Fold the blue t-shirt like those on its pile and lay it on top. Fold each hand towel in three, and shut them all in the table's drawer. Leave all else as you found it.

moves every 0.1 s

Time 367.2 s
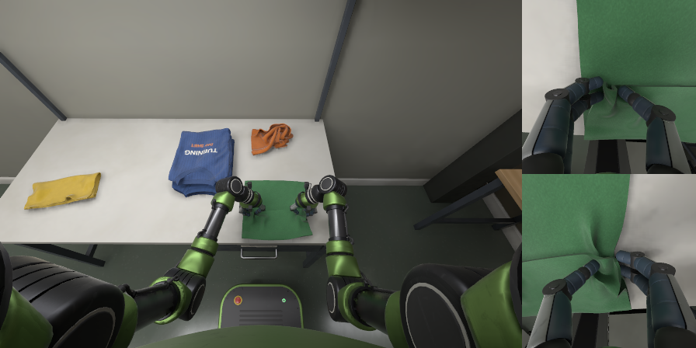C558 R545721342500600501600500499024t500478646i512519646m488520646e555657256 L489722343501600501600499499021t500523646i512483647m488485646e448656260 E500557

hold
hold
hold
R505502499 L495502498
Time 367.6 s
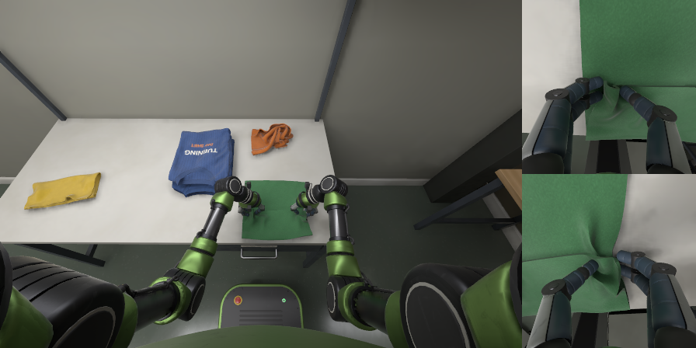C558 R546721342499600501600501499026t500476646i512519646m488520646e555657257 L489722343501600501600499499023t500524646i512483647m488484646e448656260 E500557

R508501499 L492501498
R512501499 L489501498
R513501499 L487502499
R514502499 L487501499
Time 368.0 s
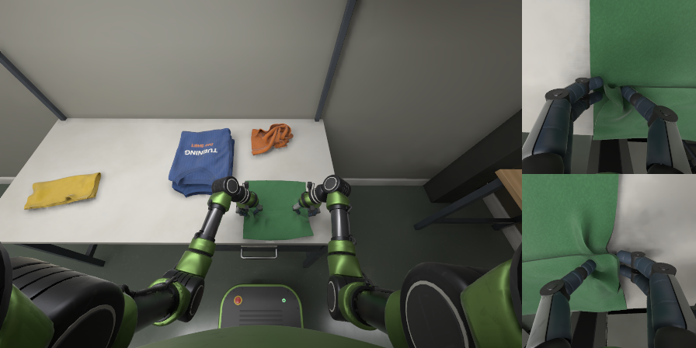C558 R549721342499600501600501499030t500472647i512519646m488520646e556657257 L486721343501600501600499499027t500527647i512483647m488484646e447656259 E500557

R514502499 L487501499
R511502499 L489502499
Lt500495498i500494500m500493501
Lt500501497i500485500m500484500
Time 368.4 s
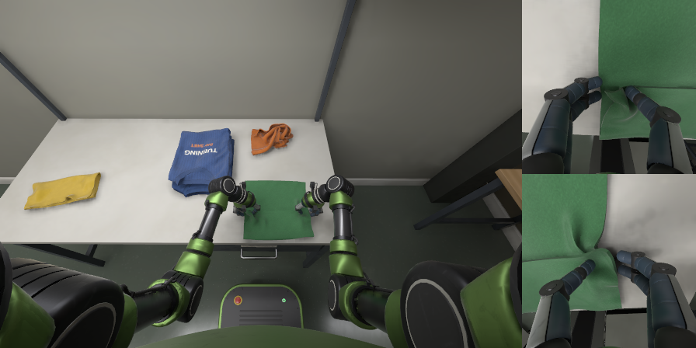C558 R551721342499600501600501500031t500471647i512519646m488520646e556657257 L483721343501600501600499499036t500533647i512480647m488481647e447656259 E500557

Lt500500497m500485500
Lt500499497
Li500496500
Lt500496499
